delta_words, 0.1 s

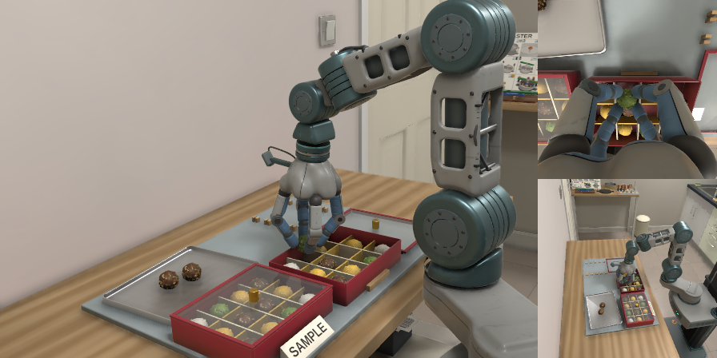R 49 443 1016, -8 99 6, 99 7 14, 27, tips 0 -24 157, 23 0 157, 0 22 157, -23 0 157. Base. Camera 520, -1 30 95, 100 5 0

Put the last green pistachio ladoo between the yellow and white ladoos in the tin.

R down 18 tipaway 0 close 15t500506497i491500496m500490495r509500496 B500500500
